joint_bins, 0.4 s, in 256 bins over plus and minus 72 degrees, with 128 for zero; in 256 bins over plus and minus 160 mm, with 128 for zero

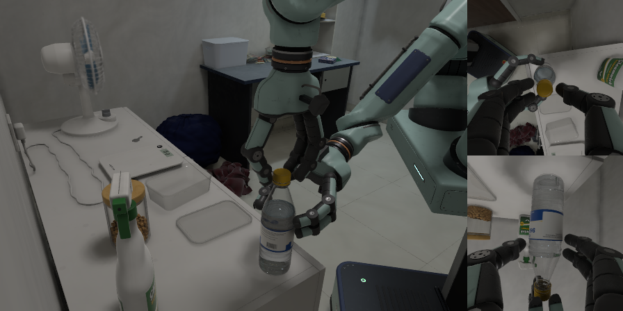R joints -80 77 -37 102 7 -53 -44, 514 422 126, 54 77 -35, -82 57 0, 71, tips 0 -48 177, 15 46 178, -15 46 178. L joints 23 16 9 102 -45 71 -161, 522 430 219, 1 0 -100, 76 65 1, 39, tips 0 32 177, 15 -29 178, -15 -29 178. Torso joints 517. Camera 511 961 510, 16 -88 -45, -98 -18 1

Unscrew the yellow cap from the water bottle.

128 129 128 126 128 129 128 95 128 133 128 128 124 128 128 124 128 128 128 128 128 128 128 128 40 128 123 128 128 133 128 128 133 128 128
